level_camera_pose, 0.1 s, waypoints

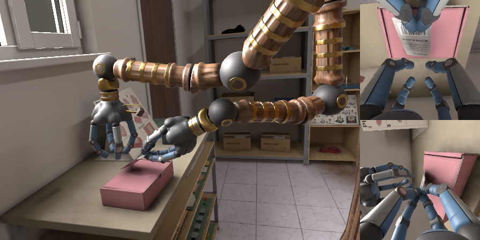R -130 322 851, -85 47 24, 13 63 -77, 0, tips 0 -9 178, 16 1 177, 1 9 179, -12 0 179. L -248 323 886, -4 100 2, 42 3 -91, 47, tips 0 34 179, 34 0 179, 0 -33 179, -33 0 179. Base. Camera 454, -2 25 97, 100 8 0
R467581463415547524513563423000t500500500i500500500m500500500r500500500 L438581471496600502542503409047t500500500i500500500m500500500r500500500 B500500500

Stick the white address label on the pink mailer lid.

R470588461415547525512563423000t500507496i496499498m496489493r514501491 L443587471494600501541504409048m500499500 B500501500
